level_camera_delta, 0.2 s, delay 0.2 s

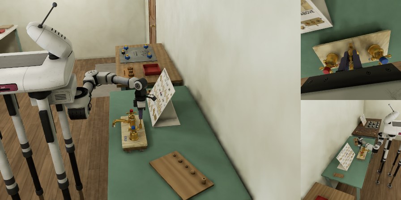R -88 894 1460, -5 100 -3, 14 -2 -99, 13. Base. Camera 1027, -1 47 88, 100 3 0

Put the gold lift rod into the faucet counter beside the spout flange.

R500501500500500500514 B500500500
